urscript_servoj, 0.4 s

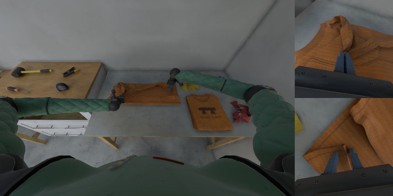R joints 61 43 -84 92 -112 78 -11, 784 -227 820, 0 0 -100, -88 47 0, 32. L joints 59 55 -103 120 -8 -65 100, 692 241 842, 83 0 -56, 0 -100 0, 4. Torso joints 803. Base. Head 0 53. Camera 138 1 1553, 60 0 -80, 0 -100 0
servoj([1.0713, 0.7453, -1.4608, 1.6130, -1.9557, 1.3537, -0.1882]) # right
rq_move(180) # right
servoj([1.0308, 0.9681, -1.7895, 2.0887, -0.1453, -1.1299, 1.7540]) # left
rq_move(247) # left
set_torso([0.803])
set_base([0.000, 0.000, 0.0000])
set_head([0.0001, 0.9192])

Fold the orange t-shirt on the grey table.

servoj([1.0712, 0.7443, -1.4610, 1.6119, -1.9554, 1.3543, -0.1884]) # right
rq_move(207) # right
rq_move(243) # left
set_base([0.000, 0.000, -0.0002])
set_head([-0.0013, 0.9187])
